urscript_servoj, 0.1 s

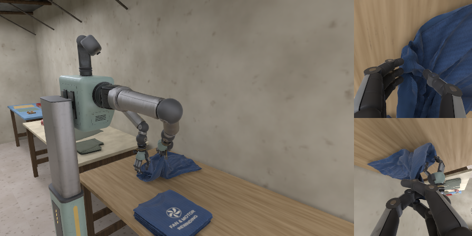R joints 90 88 -129 132 -17 -5 -30, 402 -222 266, 40 60 -70, -83 56 1, 0, tips 0 12 137, 23 -14 138, 0 21 152, -23 -14 139. L joints 71 7 -118 86 -58 -17 -11, 404 1 59, 0 -2 -100, 100 -1 0, 41, tips 0 31 145, 23 -28 146, 0 -28 147, -23 -28 147. Torso joints 927. Base. Camera -465 -1175 804, 70 67 -24, 70 -72 1
servoj([1.5770, 1.5383, -2.2488, 2.3072, -0.2910, -0.0810, -0.5242]) # right
rq_move(255) # right
set_thumb([0.000, 0.012, 0.137]) # right
set_index([0.023, -0.014, 0.138]) # right
set_middle([0.000, 0.021, 0.152]) # right
set_ring([-0.023, -0.014, 0.139]) # right
servoj([1.2367, 0.1200, -2.0574, 1.5084, -1.0063, -0.2983, -0.1942]) # left
rq_move(172) # left
set_thumb([0.000, 0.031, 0.145]) # left
set_index([0.023, -0.028, 0.146]) # left
set_middle([0.000, -0.028, 0.147]) # left
set_ring([-0.023, -0.028, 0.147]) # left
set_torso([0.927])
set_base([0.000, 0.000, 0.0000])

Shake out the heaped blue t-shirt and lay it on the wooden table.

set_thumb([0.000, 0.026, 0.127]) # right
set_index([0.023, -0.014, 0.139]) # right
set_middle([0.000, -0.017, 0.136]) # right
servoj([1.2260, 0.1095, -2.0577, 1.4752, -1.0044, -0.2836, -0.2021]) # left
rq_move(202) # left
set_thumb([0.000, 0.018, 0.142]) # left
set_index([0.023, -0.022, 0.145]) # left
set_middle([0.000, -0.021, 0.146]) # left
set_ring([-0.023, -0.021, 0.146]) # left
